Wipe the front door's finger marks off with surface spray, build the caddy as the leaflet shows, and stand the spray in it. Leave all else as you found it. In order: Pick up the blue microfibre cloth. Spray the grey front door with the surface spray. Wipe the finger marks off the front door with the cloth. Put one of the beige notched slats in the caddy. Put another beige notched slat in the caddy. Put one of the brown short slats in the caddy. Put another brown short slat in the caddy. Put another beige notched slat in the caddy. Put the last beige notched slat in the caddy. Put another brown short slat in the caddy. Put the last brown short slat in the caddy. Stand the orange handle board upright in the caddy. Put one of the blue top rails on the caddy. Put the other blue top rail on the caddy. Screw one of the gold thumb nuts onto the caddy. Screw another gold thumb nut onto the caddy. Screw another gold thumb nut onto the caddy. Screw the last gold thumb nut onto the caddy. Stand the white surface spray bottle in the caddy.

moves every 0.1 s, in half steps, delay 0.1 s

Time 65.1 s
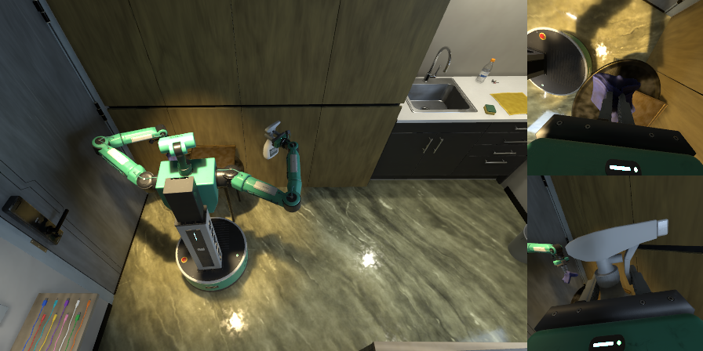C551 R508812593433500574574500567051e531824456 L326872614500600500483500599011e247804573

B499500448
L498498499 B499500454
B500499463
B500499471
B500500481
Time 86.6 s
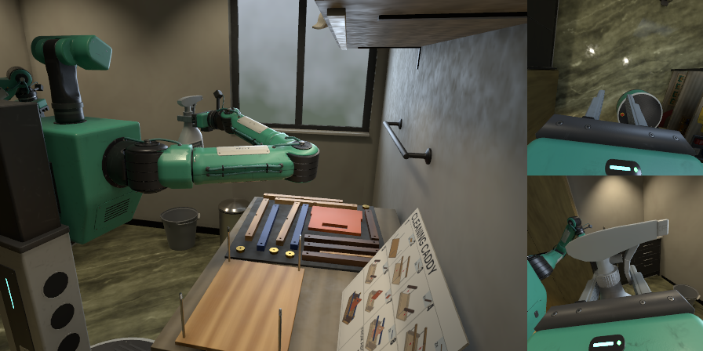C518 R428550580413500549549500587051e526565474 L279568601504598521598500480040e220569543

B500500449
B500500440
B500500433
B500500426
B500500422
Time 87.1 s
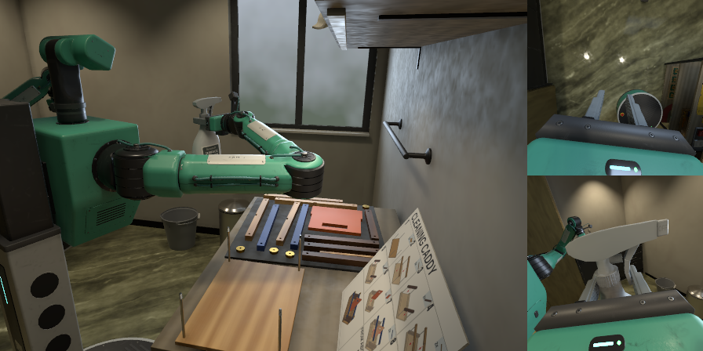C518 R448550564425500567567500575051e522565437 L307568616509598520592500460040e239569574

B500500422
B500500420
B500500421
B500500423
B500500429
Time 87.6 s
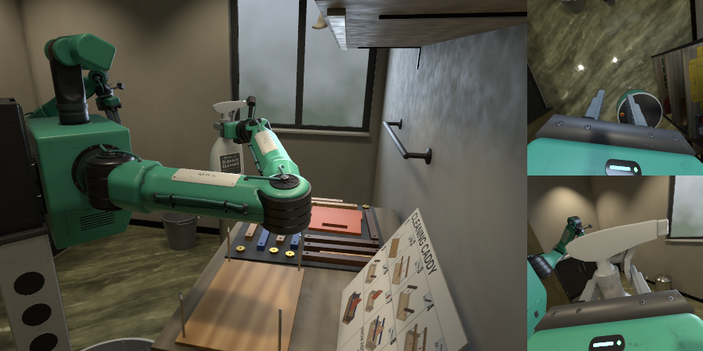C518 R471550536448500585585500552051e504565393 L351568627514598517576500435040e273569606

B500500433
B500500442
B500500450
B500500461
B500500471
